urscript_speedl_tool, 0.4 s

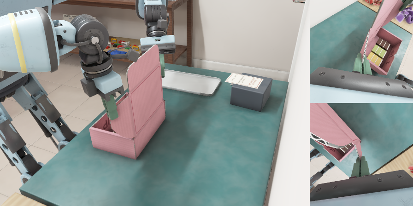R -127 407 601, 10 99 4, 58 -2 -81, 2. L -3 432 854, 5 71 -71, -100 4 -3, 2. Base. Camera 583, -3 54 84, 100 5 0

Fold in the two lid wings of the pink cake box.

speedl(in_tool([0.002, -0.048, 0.005, -0.13, 0.05, 0.81]), a=5) # right
rq_move(255) # right
speedl(in_tool([0.001, 0.048, 0.007, 0.61, 0.03, -0.53]), a=5) # left
rq_move(254) # left
set_base([0.000, 0.000, 0.000])
